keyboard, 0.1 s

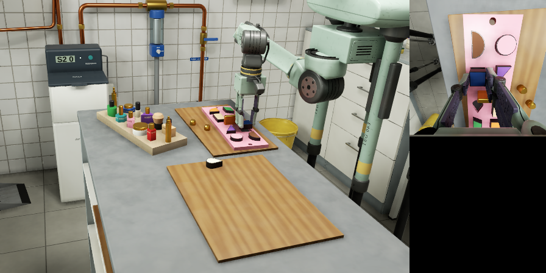R 157 494 1233, 0 100 0, -96 0 -29, 32. Base. Camera 545, 2 41 91, 100 -5 0

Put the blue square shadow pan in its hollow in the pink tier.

> f2 s1 q1 x9
